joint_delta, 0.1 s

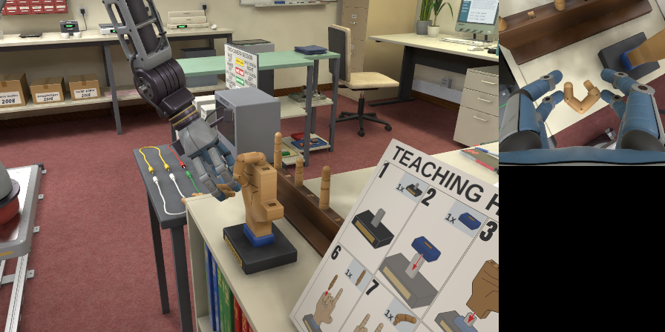R joints -4 27 137 66 -23 47, 772 -59 77, 43 -33 -84, -41 -90 14, 56, tips 18 -36 146, 18 36 147, -18 38 147, -18 -37 147. Torso joints 375. Camera 529 -791 460, 34 85 -41, 93 -37 -1

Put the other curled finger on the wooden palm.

R514474480678543238501t500500500i500501500m500493499r500507499
